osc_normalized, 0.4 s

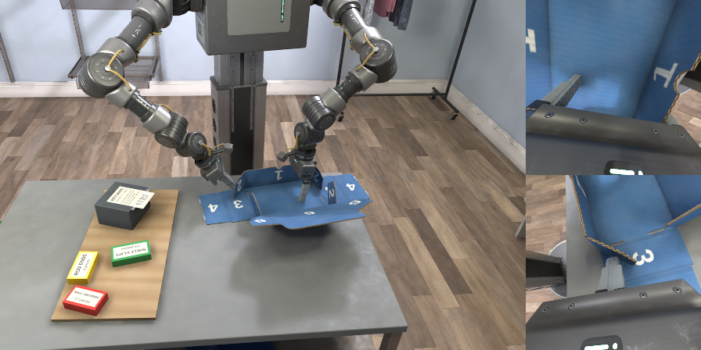R 388 -163 39, 7 60 -79, 99 -13 0, 0. L 428 45 15, 1 -14 -99, -100 5 -2, 110. Base. Camera 1484 -458 876, -77 28 -57, 32 95 4

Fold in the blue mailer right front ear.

[0.047, 0.359, -0.038, -0.041, -0.008, 0.150, 1.00, 0.000, 0.000, 0.000, 0.000, 0.000, 0.000, -1.00, 0.000, 0.000, 0.000]
